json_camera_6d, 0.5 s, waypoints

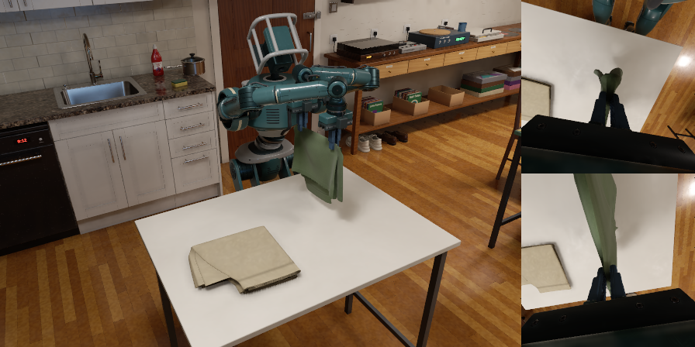R 256 -99 1465, 2 88 48, 88 -25 41, 9. L 161 -179 1624, 5 88 47, 89 -26 39, 9. Base. Camera 1722, -3 -88 -47
{"right": {"position": [0.256, -0.099, 1.465], "rotation": [-0.475, -0.410, 0.779, 0.880, -0.246, 0.407], "gripper": 0.009}, "left": {"position": [0.161, -0.179, 1.624], "rotation": [-0.461, -0.401, 0.792, 0.886, -0.256, 0.387], "gripper": 0.009}, "base": [0.000, 0.000, 0.000]}

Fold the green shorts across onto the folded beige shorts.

{"right": {"position": [0.256, -0.099, 1.464], "rotation": [-0.473, -0.407, 0.782, 0.881, -0.245, 0.405], "gripper": 0.006}, "left": {"position": [0.160, -0.180, 1.625], "rotation": [-0.460, -0.406, 0.790, 0.887, -0.255, 0.386], "gripper": 0.005}, "base": [0.000, 0.000, 0.000]}
